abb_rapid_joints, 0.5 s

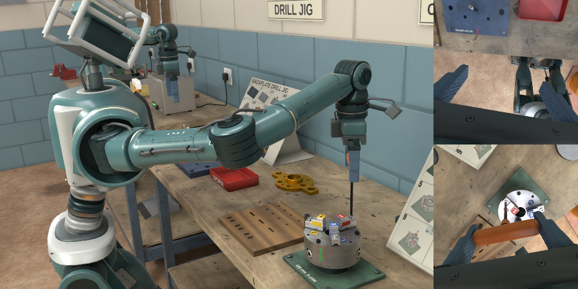R joints 101 47 -85 66 -88 105 -136, 553 -365 240, 1 0 -100, -41 -91 -1, 83. L joints 16 123 14 127 -47 93 -143, 269 318 312, 0 0 -100, 0 -100 0, 110. Torso joints 395. Base. Camera 48 -1234 628, 22 93 -31, 97 -25 -7
T_ROB_R: MoveAbsJ [101.5,47.1,-84.8,65.8,-88.3,104.8,-136.2], vmax, fine, tool0;
T_ROB_R: g_MoveTo 83.3;
T_ROB_L: MoveAbsJ [15.7,122.6,13.5,126.7,-46.5,93.0,-142.6], vmax, fine, tool0;
T_ROB_L: g_MoveTo 110.0;
Set_torso [394.8];
Set_base [0.0,0.0,0.0];

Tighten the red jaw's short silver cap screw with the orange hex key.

T_ROB_R: MoveAbsJ [100.9,47.6,-84.9,66.6,-88.4,104.1,-135.9], vmax, fine, tool0;
T_ROB_R: g_MoveTo 73.4;
Set_base [0.1,0.1,0.0];
